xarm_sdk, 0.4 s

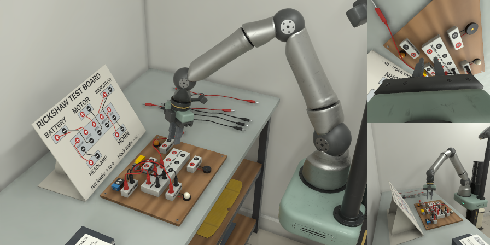R 538 130 94, 10 19 -98, -88 48 0, 24. Camera -100 1265 1048, 39 -73 -56, -89 -46 -2
arm.set_servo_cartesian([538.1, 130.4, 94.1, 179.9, 12.7, -118.7])
arm.set_gripper_position(188)

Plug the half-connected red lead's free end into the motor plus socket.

arm.set_servo_cartesian([556.4, 87.5, 91.4, 179.9, -5.1, -114.2])
